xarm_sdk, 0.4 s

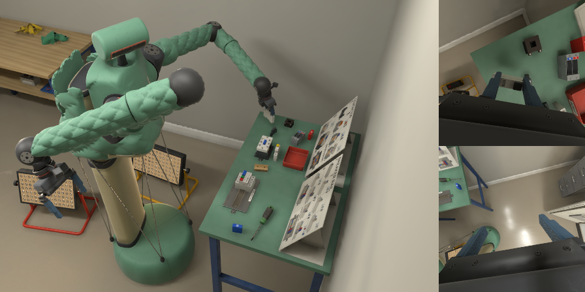R 104 -657 522, 41 -15 -90, -22 -97 6, 110. L 680 411 120, 23 21 -95, 65 -76 -1, 44. Base. Camera 748 -1362 1534, -15 71 -69, 98 18 -3
right.set_servo_cartesian([103.6, -657.4, 521.6, 176.3, -25.4, -11.3])
right.set_gripper_position(850)
left.set_servo_cartesian([679.9, 410.5, 120.2, -179.4, -18.2, 40.1])
left.set_gripper_position(339)
base.move(0.0, 0.0, 0.0)

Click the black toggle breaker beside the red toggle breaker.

right.set_servo_cartesian([104.4, -658.3, 521.2, 176.3, -25.4, -11.3])
left.set_servo_cartesian([670.9, 343.7, 151.0, -178.0, -16.3, 22.9])
left.set_gripper_position(264)
